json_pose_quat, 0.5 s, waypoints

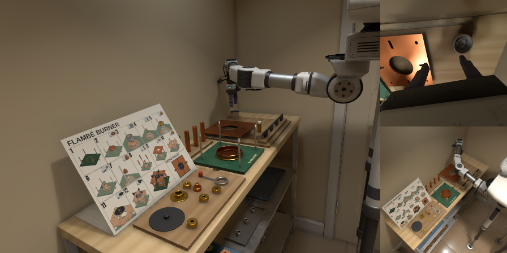R 811 -303 121, -1 0 -100, 16 -99 0, 75. Base. Camera 176 1033 482, 56 -77 -31, -82 -56 -10
{"arm": {"position": [0.811, -0.303, 0.121], "rotation": [0.002, -0.997, -0.080, 0.006], "gripper": 0.075}, "base": [0.000, 0.000, 0.000]}

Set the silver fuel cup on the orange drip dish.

{"arm": {"position": [0.836, -0.364, 0.087], "rotation": [0.001, -0.996, -0.084, 0.000]}}
